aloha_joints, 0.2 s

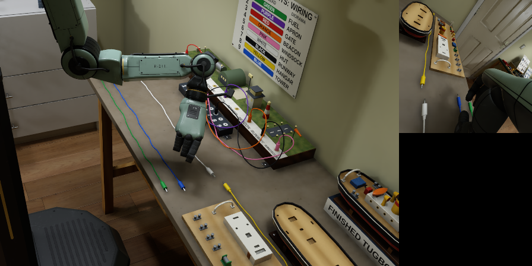R joints 22 6 90 -40 -105 92, 397 -274 77, -10 0 -100, -54 -84 5, 14, tips 22 33 129, 23 80 130, 8 53 89, -13 48 79. Torso joints 792. Base. Camera -91 -1141 916, 41 69 -60, 89 -44 10
[0.392, 0.102, 1.563, -0.694, -1.828, 1.602, 0.12, 0.022, 0.033, 0.129, 0.023, 0.080, 0.130, 0.008, 0.053, 0.089, -0.013, 0.048, 0.079, 0.792, 0.000, 0.000, 0.000]

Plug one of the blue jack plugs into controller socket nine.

[0.459, 0.136, 1.485, -0.646, -1.898, 1.835, 0.12, 0.022, 0.033, 0.128, 0.023, 0.079, 0.130, 0.008, 0.052, 0.089, -0.013, 0.048, 0.080, 0.792, 0.000, 0.000, 0.000]
